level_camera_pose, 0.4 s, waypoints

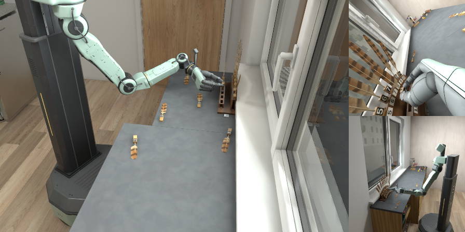R 247 779 1418, 96 20 -18, -22 23 -95, 3, tips 20 38 149, 23 67 151, 8 54 75, -13 52 67. Base. Camera 1643, 0 57 82, 100 -1 0
R562695605596520482478523405003t500500500i500500500m500500500r500500500 B500500500

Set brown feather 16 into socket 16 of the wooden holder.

R562699605596521482478523405000t502517495i502483494m500499500r500499500
